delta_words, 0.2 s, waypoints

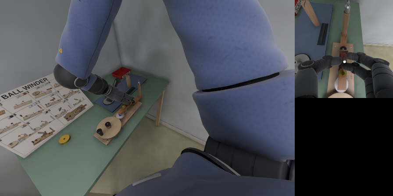R -137 460 451, 32 82 46, 85 -4 -52, 5, tips 0 -17 159, 15 16 161, -15 5 159. Base. Camera 577, 0 70 71, 100 0 0

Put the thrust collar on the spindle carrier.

R right 3 down 9 away 6 tipaway 0 close 5t500503498i500496498m500500500 B500500500
